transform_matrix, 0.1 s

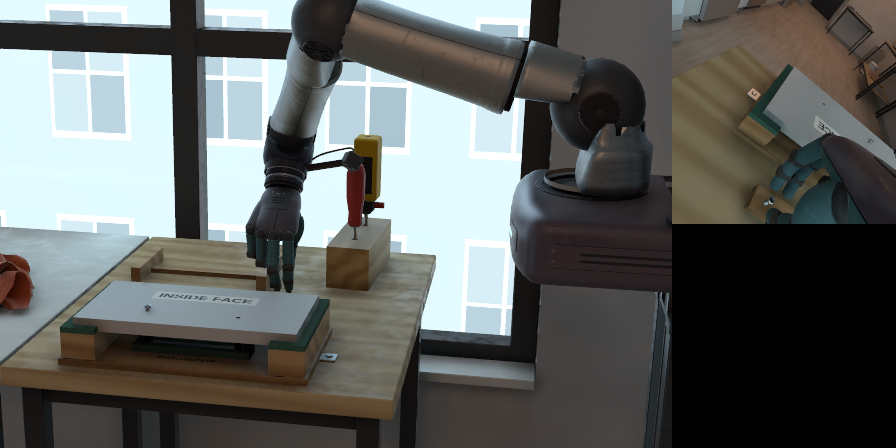R 491 -157 54, 0 0 -100, 1 100 0, 16, tips 15 32 124, 24 62 126, 6 63 125, -10 40 66, -21 40 59. Base. Camera 156 1413 596, 16 -95 -27, -99 -17 2
matrix: -1.000 0.006 0.000 0.491 0.006 1.000 -0.002 -0.157 0.000 -0.002 -1.000 0.054; gripper: 0.016; thumb: 0.015 0.032 0.124; index: 0.024 0.062 0.126; middle: 0.006 0.063 0.125; ring: -0.010 0.040 0.066; little: -0.021 0.040 0.059
base: 0.000 0.000 0.000

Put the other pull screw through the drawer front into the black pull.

matrix: -1.000 0.006 -0.001 0.491 0.006 1.000 -0.002 -0.156 0.001 -0.002 -1.000 0.040; index: 0.024 0.062 0.125
